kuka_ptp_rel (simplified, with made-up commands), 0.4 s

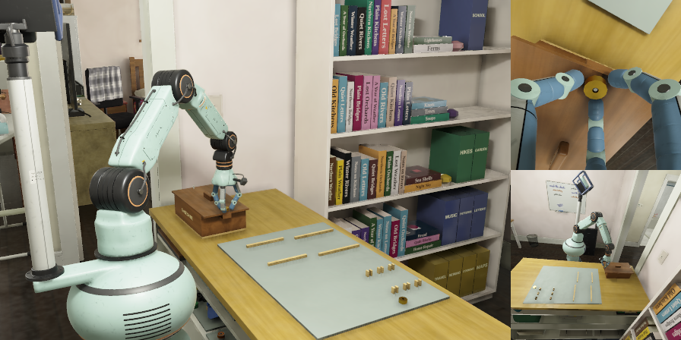R joints 52 41 91 6 44 -143, 333 -439 918, 0 0 -100, 6 100 0, 30, tips 0 -23 146, 20 12 146, -20 11 147. Torso joints 304. Base. Camera -1361 248 1586, 87 -41 -28, -43 -90 -1

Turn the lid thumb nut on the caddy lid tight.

PTP_REL {A1 0.01, A2 0.00, A3 0.00, A4 0.11, A5 0.00, A6 -18.18}
GRIP(25.1)
SET_thumb({thumb_x 0.0, thumb_y -0.8, thumb_z 1.6})
SET_index({index_x 1.8, index_y 0.7, index_z 1.9})
SET_middle({middle_x -2.4, middle_y 1.7, middle_z 1.7})
